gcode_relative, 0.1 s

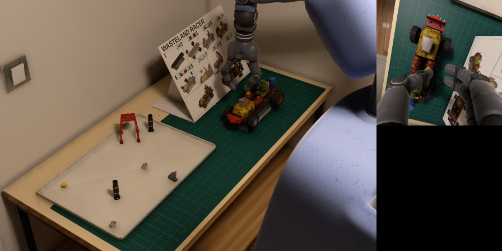R 869 -504 128, -1 3 -100, 86 51 1, 26, tips 0 -26 178, 15 22 178, -15 22 178. Base. Camera -299 648 1151, 63 -50 -59, -62 -78 -1

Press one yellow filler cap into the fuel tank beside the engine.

G91 G1 X0.3 Y0.3 Z1.4 A0.0 B0.0 C0.0 S28.4
